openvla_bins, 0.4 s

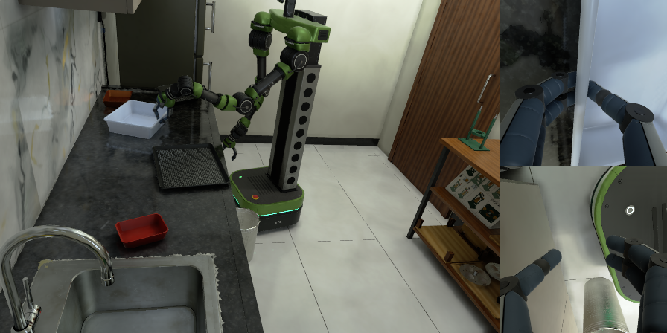R -158 -62 2642, -11 86 50, 98 2 18, 50, tips 0 -34 145, 12 33 147, -12 33 146. L -457 -241 1901, -36 79 50, -92 -39 -4, 0, tips 0 8 145, 12 -7 147, -12 -7 146. Base. Camera 1709, 11 -86 -50

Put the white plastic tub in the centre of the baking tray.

128 128 128 128 128 128 102 128 128 128 128 128 128 128 128 128 130 114 119 132 117 149 0 128 123 124 128 133 125 128 132 125 128 128 128
